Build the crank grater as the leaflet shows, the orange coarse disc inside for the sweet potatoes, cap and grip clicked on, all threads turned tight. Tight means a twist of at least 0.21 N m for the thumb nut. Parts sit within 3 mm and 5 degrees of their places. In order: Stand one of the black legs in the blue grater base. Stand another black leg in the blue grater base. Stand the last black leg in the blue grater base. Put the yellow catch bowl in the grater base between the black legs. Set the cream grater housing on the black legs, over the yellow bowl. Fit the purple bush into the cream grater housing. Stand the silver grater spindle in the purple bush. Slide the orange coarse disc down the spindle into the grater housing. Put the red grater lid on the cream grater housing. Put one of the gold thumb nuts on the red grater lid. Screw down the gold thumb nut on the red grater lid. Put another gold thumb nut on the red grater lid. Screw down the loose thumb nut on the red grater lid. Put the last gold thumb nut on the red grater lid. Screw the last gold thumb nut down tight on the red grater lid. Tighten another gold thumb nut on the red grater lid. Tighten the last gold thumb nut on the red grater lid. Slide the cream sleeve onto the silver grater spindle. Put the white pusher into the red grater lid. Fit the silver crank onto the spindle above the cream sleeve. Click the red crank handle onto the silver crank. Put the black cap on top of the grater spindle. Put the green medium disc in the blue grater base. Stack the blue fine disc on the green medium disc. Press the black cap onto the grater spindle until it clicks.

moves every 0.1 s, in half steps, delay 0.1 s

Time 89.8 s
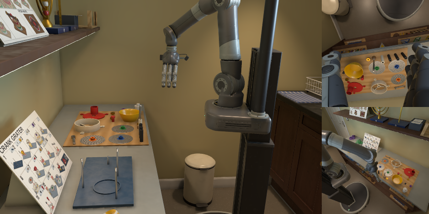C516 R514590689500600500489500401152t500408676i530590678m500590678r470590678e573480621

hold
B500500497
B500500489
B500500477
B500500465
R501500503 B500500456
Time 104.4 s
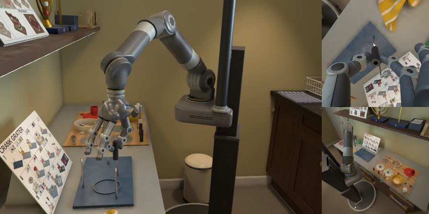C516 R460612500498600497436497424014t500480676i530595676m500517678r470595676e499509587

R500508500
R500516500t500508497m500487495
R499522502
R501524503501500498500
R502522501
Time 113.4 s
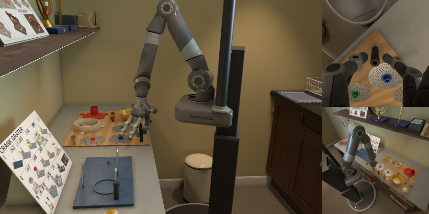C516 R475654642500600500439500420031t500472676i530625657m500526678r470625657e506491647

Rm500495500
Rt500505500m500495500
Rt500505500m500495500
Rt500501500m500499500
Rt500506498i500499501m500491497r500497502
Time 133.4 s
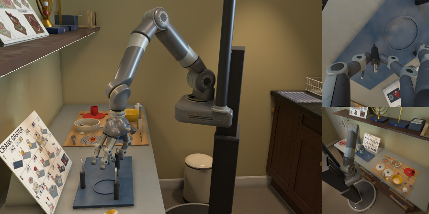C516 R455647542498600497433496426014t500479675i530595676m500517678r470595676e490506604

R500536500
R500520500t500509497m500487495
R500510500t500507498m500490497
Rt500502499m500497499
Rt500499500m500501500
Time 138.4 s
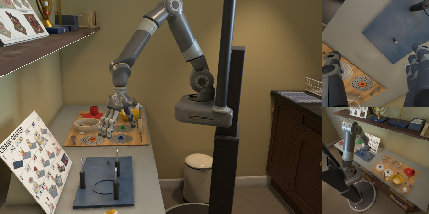C516 R452629593498600497438497422152t500407676i530591678m500591678r470591678e510488633

R491512624501496498500
R491512624503496499500
R491512623503496499500e506500547
R494510621503496499500e506502549
R493510625503496499500
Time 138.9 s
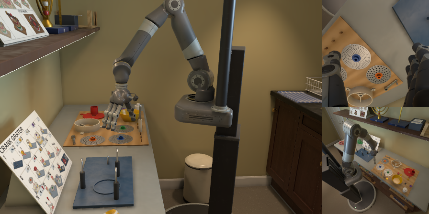C516 R450632628499600497441497419152t500407676i530591678m500591678r470591678e512488647

R493510623502496501500
R493510623502496501500
R495510624503496499500
R495512624503496499500
R496510622
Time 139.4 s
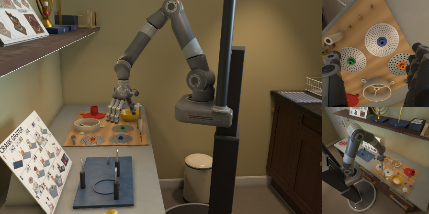C516 R448635662500600498445498416152t500407676i530591678m500591678r470591678e512491661

R498508623502498501500
R500508623502496501500
R500510623
R500510623502498501500
R500508623503496499500
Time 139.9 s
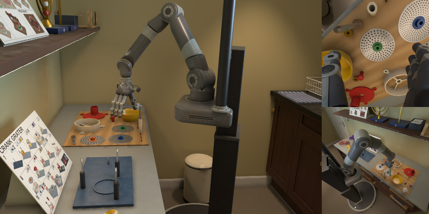C516 R448638697500600498448498415152t500407676i530591678m500591678r470591678e513497676

R502506624
R505506621502498501500
R505510608
R502516592504498501500
R500524564
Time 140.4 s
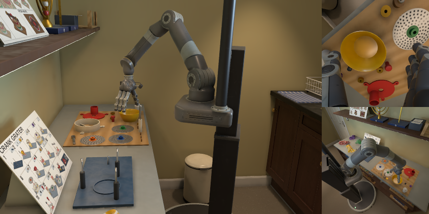C516 R449641729500600499450499414152t500407676i530591678m500591678r470591678e513507691

R500526534
R502516513
hold
hold
R499500497500500500500
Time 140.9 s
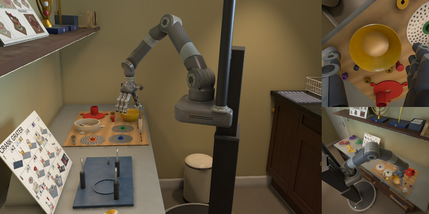C516 R449645733500600500450500413152t500407676i530591678m500591678r470591678e512510694

hold
R500512500
R501524498
R501534498
R501538498
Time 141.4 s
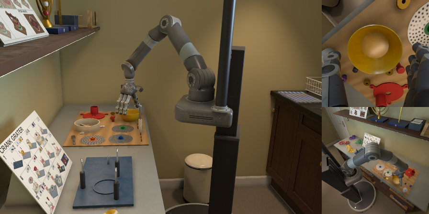C516 R449649733500600500450500413152t500407676i530591678m500591678r470591678e510512695

R501526498
R500514500
R500504500
hold
Rt500504500i500496500m500496500r500495500
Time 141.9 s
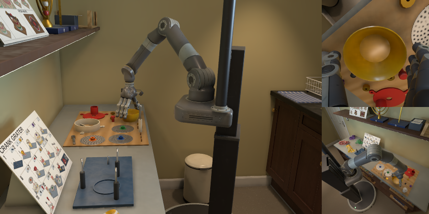C516 R449653733500600500450500413152t500407676i530591678m500591678r470591678e509515696

Rt500512500i500488500m500488500r500487500
Ri500488500r500488500
Rt500509499i500489500m500490499r500489500
Rt500508499i500496500m500497499r500496500
Rt500494500i500496500m500501500r500496500
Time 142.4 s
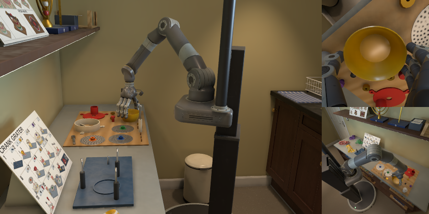C516 R449653733500600500450500413133t500420676i530575678m500577678r470575678e509515696

Rt500502502m500496501r500497501
Rt500520505i500489502m500487503r500489502
R500500500t500539504i500482502m500479503r500482502
Rt500540502i500481502m500476503r500481502
Rt500540501i500479501m500472502r500480501
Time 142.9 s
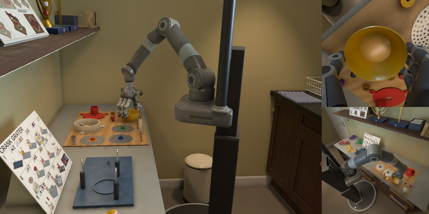C516 R449653733500600500450500413130t500423678i530571679m500577678r470569679e509514696

R500494500t500537501i500480501m500473502r500481501
R500488500t500534501i500482501m500475502r500483501
R500476500t500531502i500486501m500478502r500486501
R501470498t500526502i500489501m500483502r500490501
R500474500t500522503i500491501m500485502r500492501
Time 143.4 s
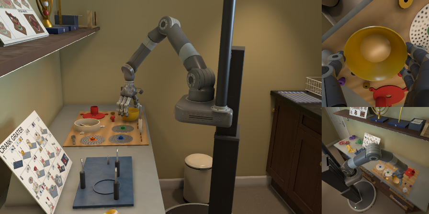C516 R449649733500600500450500413130t500422677i530570679m500576678r470568679e510512695

R500484500t500518503i500493501m500487502r500494501
Rt500515503i500494501m500489502r500495501
Rt500512502i500495501m500490502r500496500
Rt500511502i500496501r500497500
Rt500510502
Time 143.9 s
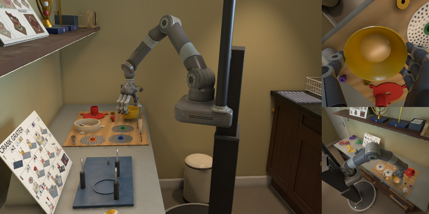C516 R449647733500600500450500413132t500421677i530571679m500576678r470569679e511511694

R501496498
R498486487i500496500r500497500
R498478470
R496476441
R493480414500502500500
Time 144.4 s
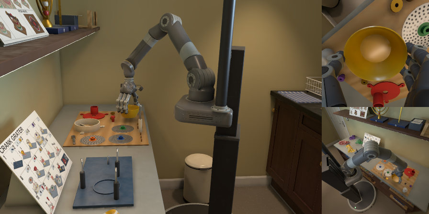C516 R448644726500600500450500413132t500421677i530571678m500576678r470569679e512507690

R492482395
R493482385501502498500t500509502
R496482382499504497500i500497501
R496484382498504499500r500498501
R496482382
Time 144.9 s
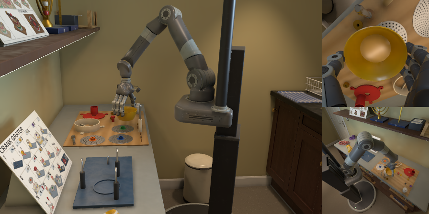C516 R447639694500600500447500415132t500421677i530571679m500576678r470570679e510497674

R498480382500502500500
R499480380t500512502i500495501r500496501
R501482381498502499500t500513502m500489501r500495500
R502480384t500514502m500488501
R502480384498502499500i500494500
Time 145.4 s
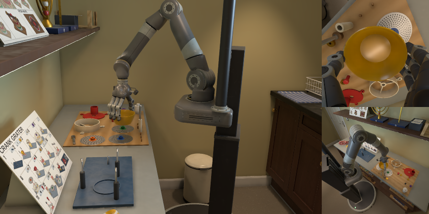C516 R446634661500600501446501416131t500421677i530571679m500576678r470569679e512491658

R501480381498504499500t500513502i500495501m500489502
R501480381t500511502i500496501m500490502r500497501
R503478382498502499500t500509502i500497501m500492502r500498501
R505478382t500508502
R505478382498502499500i500497500m500491502r500498500
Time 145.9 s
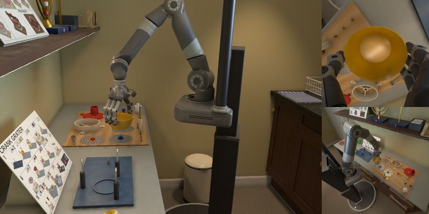C516 R447629631501600500443501418132t500421676i530571679m500576678r470570679e512488647

R505480382t500509502m500490502r500497500
R505478382500502500500t500511502i500496500
R503478382500502500500e488504470
R505478382498502499500t500510502i500497501
R505478382498502499500
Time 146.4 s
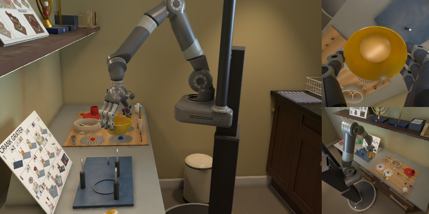C516 R448623595501600501441501419132t500421676i530570678m500576678r470569679e510488635

R505476382497502501500t500509502
R505478382497502501500
R505478382498502499500
R505480382498502499500t500510502
R505482381
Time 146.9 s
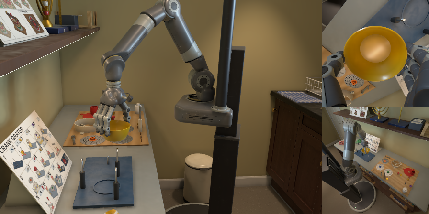C516 R450617565501600500439501420132t500421676i530571679m500576678r470569679e505491625

R505486382499502502500
R502494384
R499504387498502499500
R495522402
R493542421
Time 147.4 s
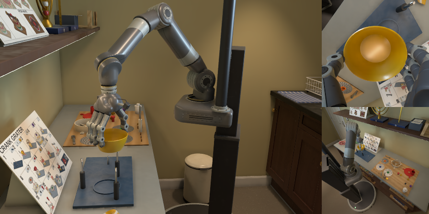C516 R450618530502600500438501422132t500421676i530571679m500576678r470569679e494503605

R493570444
R493592461
R495598479
R496588492
R498566499
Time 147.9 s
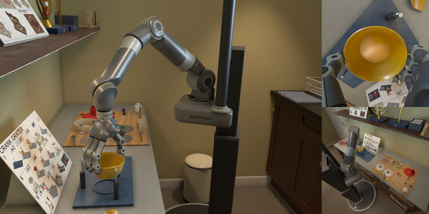C516 R448641520502600500438501422132t500421676i530571679m500576678r470569679e485518593

R499542502
R499520502
hold
hold
hold
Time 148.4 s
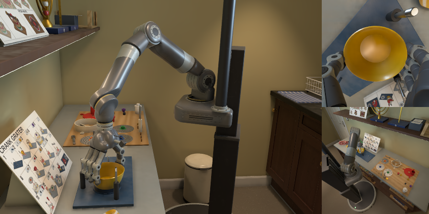C516 R448647520501600500438500422132t500421676i530571679m500576678r470569679e484521592

hold
hold
R499502502
R499508502
R499512502
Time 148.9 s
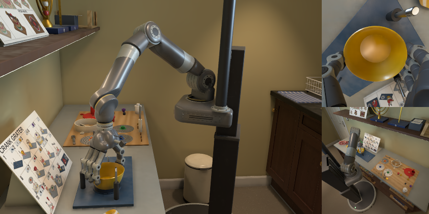C516 R448648520501600500438500422132t500421676i530571679m500576678r470569679e483521592

R499512502498500499500
R499510502
R499508502
R502506501
R502504501
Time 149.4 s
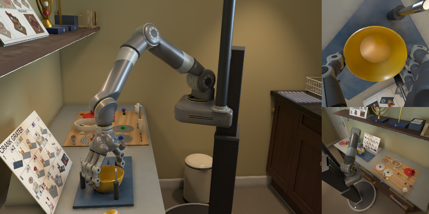C516 R448652520502600499438500422132t500421676i530571679m500576678r470569679e482523591

hold
hold
R500498500
Re494504504
hold
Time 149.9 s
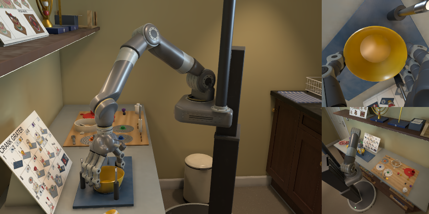C516 R448652520502600499438500422132t500421676i530571679m500576678r470569679e482523592

hold
R500500500t500508501i500498500m500492501
Rt500503501i500499500m500497501r500499500
Rt500499500i500501500m500501500r500501500
Rt500498500i500502500m500502500r500503500
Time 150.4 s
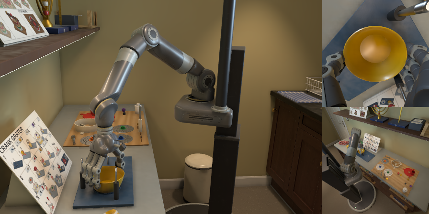C516 R448652520502600499438500422133t500420676i530571679m500576678r470569679e481523592

Rt500497500i500504500m500503500r500504500
Rt500496500i500505500m500504500r500505500
Rt500491500i500513500m500510500r500513500
Rt500494500m500507500r500513500
Rt500497500r500509499
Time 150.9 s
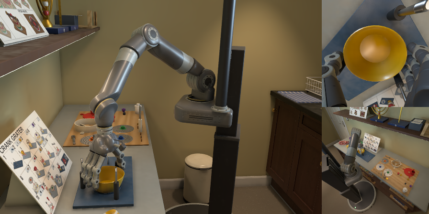C516 R448652520502600499438500422152t500411676i530584679m500587678r470583679e481523592

Ri500502499
Rt500501500
hold
Ri500501500
hold
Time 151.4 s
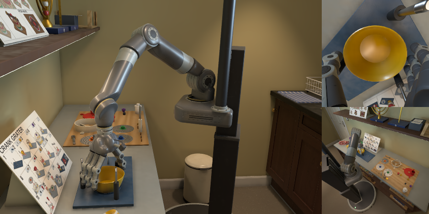C516 R448652520502600499438500422152t500412676i530586678m500587678r470586678e481523592

hold
R502478501
R502454501
R503430503
R505414508500502500500t500496500i500504500m500503500r500504500
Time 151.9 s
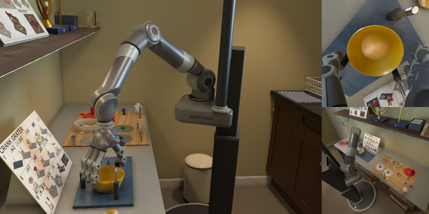C516 R448643520501600499438500422152t500412676i530587678m500587678r470586678e484518594

R511412523500508500500m500504500
R515424542500514500500t500497500
R512448566501518498500
R503472586503520499500
R486494603503522499500
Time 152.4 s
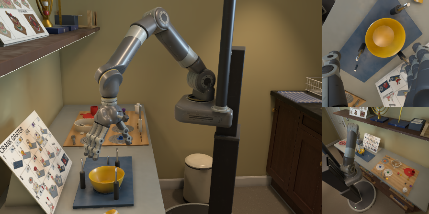C516 R451625535501600498428499431152t500407676i530591678m500591678r470590678e494503607

R470506612501524498500
R457514616501524498500
R453518617502522501500
R453520613502520501500
R451520612500518500500
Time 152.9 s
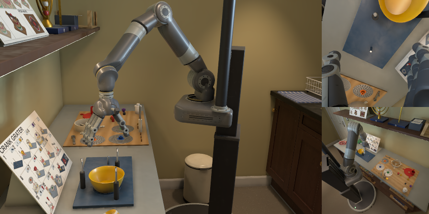C516 R440629566500600499415500448152t500407676i530591678m500591678r470590678e495498621

R451520612500518500500
R452520614503520499500
R453518613502518501500
R451518612502518501500
R453516613500518500500e482514549
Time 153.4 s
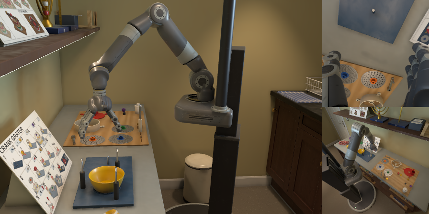C516 R426635598500600499407500464152t500407676i530591678m500591678r470590678e491500633

R454516613500518500500e481516551
R454516615502518501500e481518546
R454514613502520501500
R454514613502520501500
R454514613501518503500
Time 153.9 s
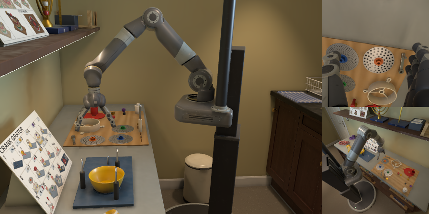C516 R413639630501600499402500482152t500407676i530591678m500591678r470590678e486505647

R454512613501518503500
R454510615500518500500
R454510615500518500500
R454512615502520501500
R453510613502520501500
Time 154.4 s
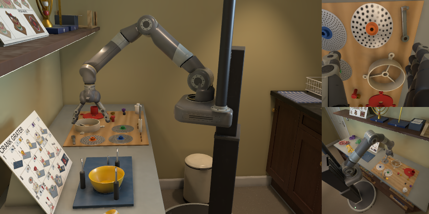C516 R400642662501600499400501500152t500407676i530591678m500591678r470590678e480515659

R451510610502518501500
R455514601501516503500
R461520584501514503500
R473524556502510501500
R485526531
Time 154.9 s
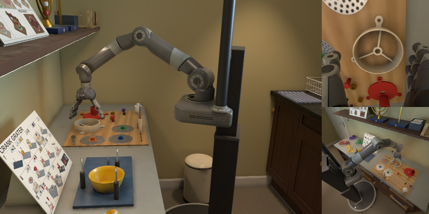C516 R389647687501600500401501514152t500407676i530591678m500591678r470590678e473530668

R493516512
R499504504501500503500
hold
hold
R501512498
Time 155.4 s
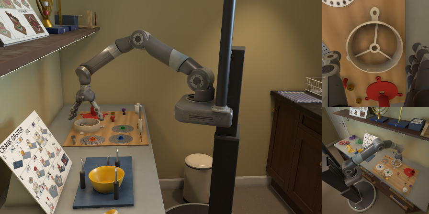C516 R388649688500600500401500515152t500407676i530591678m500591678r470590678e472531669

R501526498
R501536498
R500536500
R502526501
R500514500
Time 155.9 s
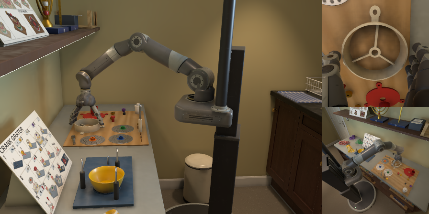C516 R388657688500600500401500515152t500407676i530591678m500591678r470590678e470536669

hold
hold
Rt500504500i500495500m500495500r500495500
Rt500505500m500494500
Rt500505500i500495500m500494500r500495500
